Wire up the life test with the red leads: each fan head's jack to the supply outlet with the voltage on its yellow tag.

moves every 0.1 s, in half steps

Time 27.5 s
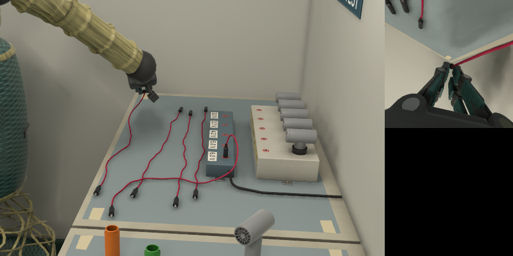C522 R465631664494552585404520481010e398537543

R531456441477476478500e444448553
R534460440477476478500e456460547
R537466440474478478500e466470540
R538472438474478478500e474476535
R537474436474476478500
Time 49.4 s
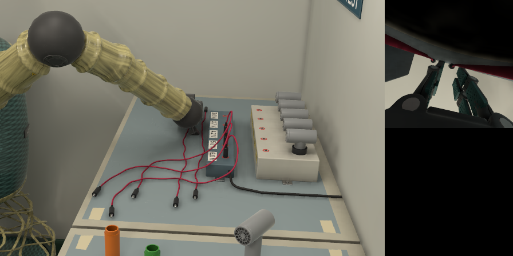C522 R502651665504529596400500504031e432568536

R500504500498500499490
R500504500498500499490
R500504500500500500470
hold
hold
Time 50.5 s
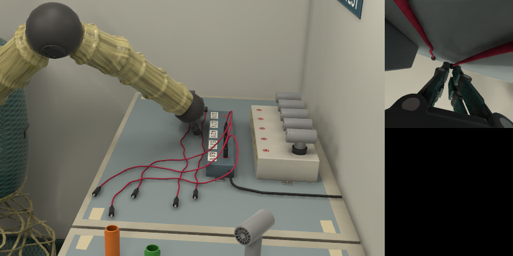C522 R502648664500534594400506498010e431564538

R498456493477480481500
R498452489477478478500
R499454487477476478500
R498456486475476479500
R499458484475478479500
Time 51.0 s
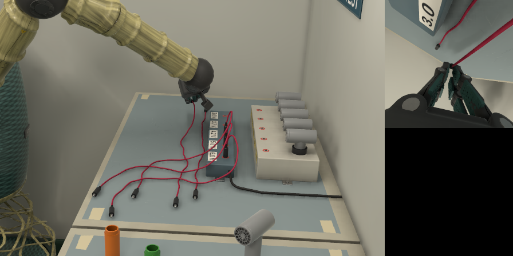C522 R502636660490555583406522475010e421547553

R500458483477478478500
R501460481477476478500
R503460480477476478500
R503462480475478479500
R505466476475478479500
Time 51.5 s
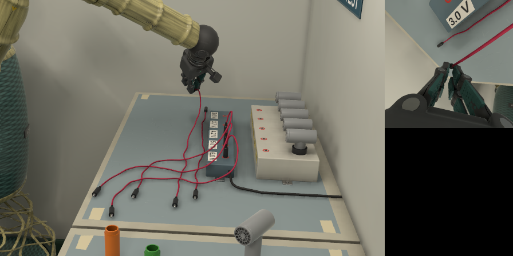C522 R502627655488572568417531453010e412535565

R506468475477476478500
R507470473477476478500
R508472469477478478500
R508476469475478479500
R512478467474478478500
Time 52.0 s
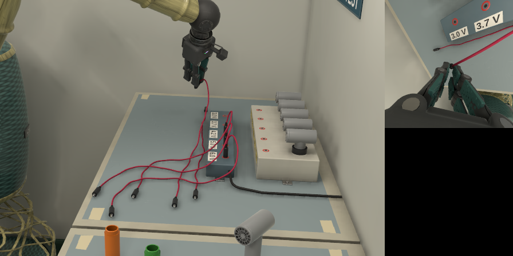C522 R505618646492588546438532428010e406529574

R513480465475478477500
R513484465477478478500
R516486465477478478500
R520488465477476478500
R523490465475476479500
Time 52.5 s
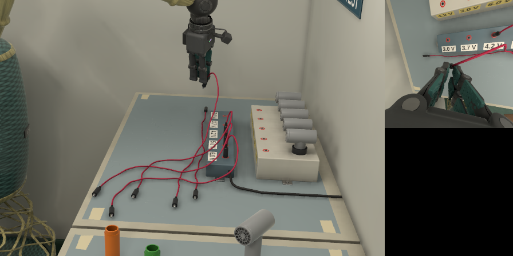C522 R508614637502596527459526412010e400525580

R528496466475478479500
R531502471477478478500
R533506475475478477500
R535512479475478477500
R536516484477478478500
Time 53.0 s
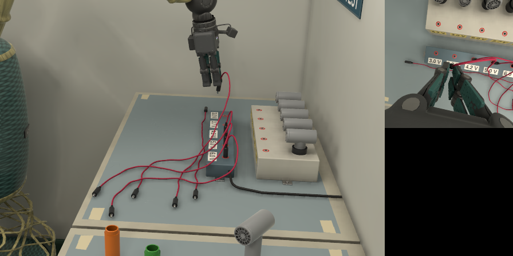C522 R518616628519598505485508401010e399523587

R531518488480482480500
R525516493485486484500
R514510498492492491500
R507506500
R502502501
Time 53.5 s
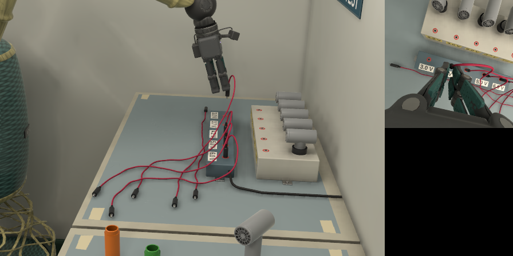C522 R523619627527596498494500400010e399523592

hold
hold
hold
hold
R500532500498498499500
R498562499
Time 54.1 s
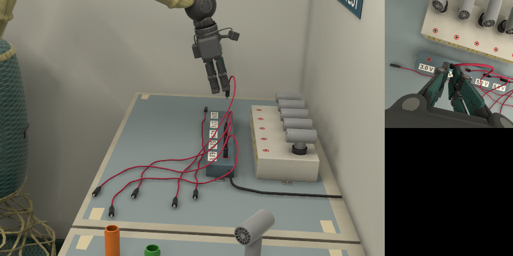C522 R522621627527596498495500400010e400524593

R500576500
R498566499
R497550500
R500534500
R500526500
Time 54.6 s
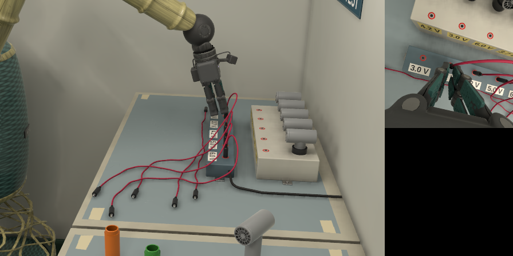C522 R522636627528596498495499400010e405526595

R500520500
R499520502
R499522502e511504498
R499530502e514508498
R500534500e516510499
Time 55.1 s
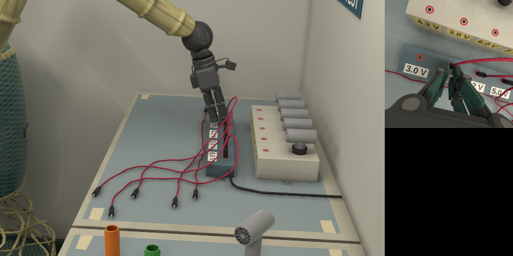C522 R522641627529596498495499400011e407527596

R500530500e514508501
R500526500e517508497
R500514500e512508494
R500502500
R500498500
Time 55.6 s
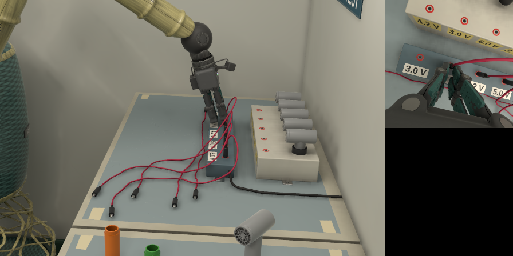C522 R522641627530595498495499400010e406527595

hold
hold
R499500502500500500520
hold
hold
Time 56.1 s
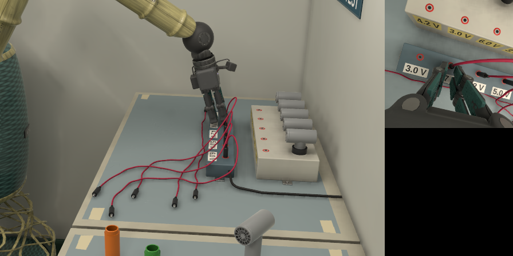C522 R522641627528596498495499400027e407527595

R500498500
R499492502503504502500
R493482502508510506500
R489470502516514509500
R486460505522520514500
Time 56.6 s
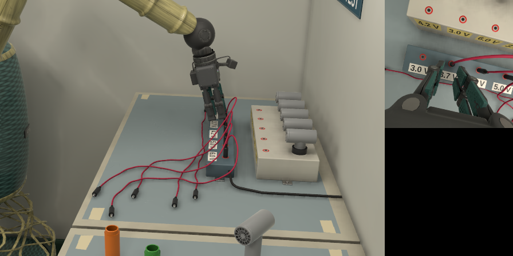C522 R521639627525597501490503401031e406527592

R485456507525524516500
R483456513525524516500
R483456517525524516500
R481460519524524518500
R483464523524524518500
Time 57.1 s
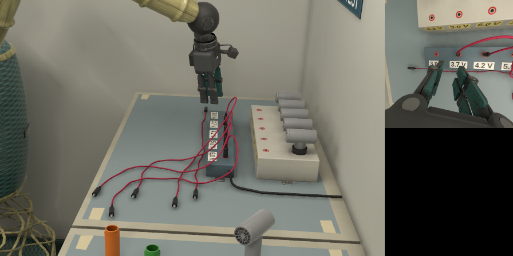C522 R517627630514597519467522408031e404527581

R484464528525522516500
R486468532525522516500
R487476538525524516500
R491484543525524516500
R491488543525524516500
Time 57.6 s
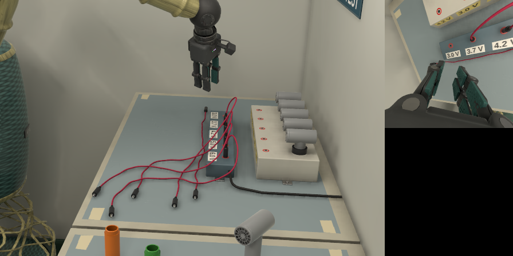C522 R513619639506592539444535425031e404527576

R494494542525524516500
R497498545525524516500
R498502543524524515500
R499506542524524515500
R499508542525524516500
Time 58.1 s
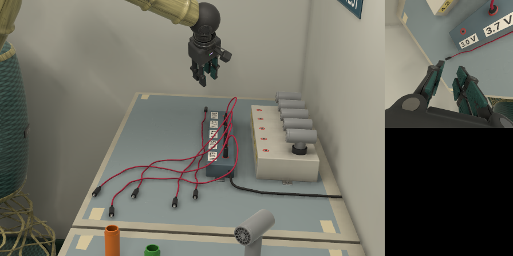C522 R512618652505581559422540451031e407530572

R501510543527524515500
R499512542527524515500
R499514539525524516500
R500518537525524516500
R501522536525524516500
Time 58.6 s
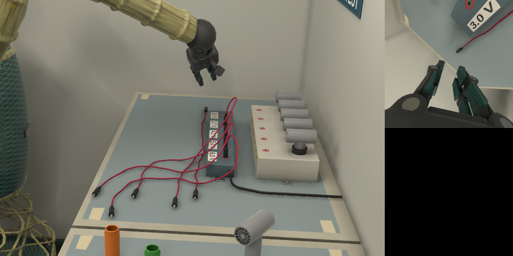C522 R512621662509568573410537477031e412535565

R501522533525524516500
R501526533525524513500
R500532530525524513500
R499536524525524516500
R500538520525524516500
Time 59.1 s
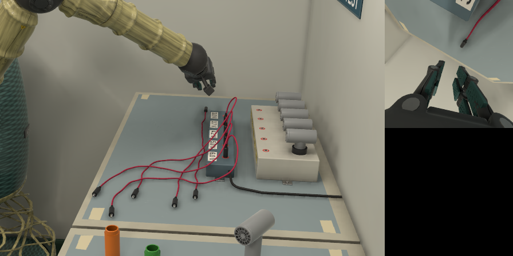C522 R513630671519550585403524508031e421546553

R501540518524524515500
R502542511524524515500
R501538506523522512500
R500536500520518510500
R501532498517516510500
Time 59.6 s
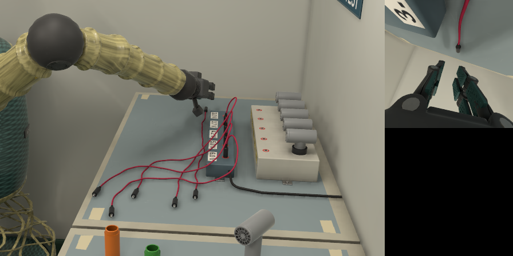C522 R513640674532535588405508531031e433573532

R500526500516514509500
R500518497511510505500
R501510496
R499502502
R499500504500500500500
